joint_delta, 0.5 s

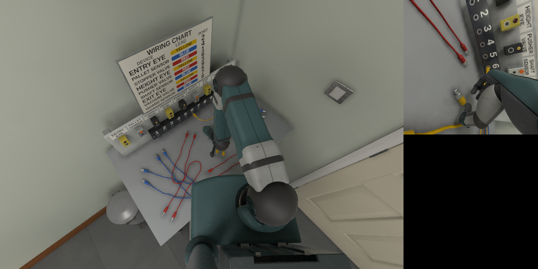R joints -14 72 119 -60 -41, 504 97 21, 38 -31 -87, 70 71 6, 14, tips 17 26 106, 17 68 107, 7 43 74. Torso joints 859. Camera 5 171 941, 47 -1 -88, -2 -100 0

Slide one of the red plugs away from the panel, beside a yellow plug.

R427412515624648496t500504500i500495499m500500499
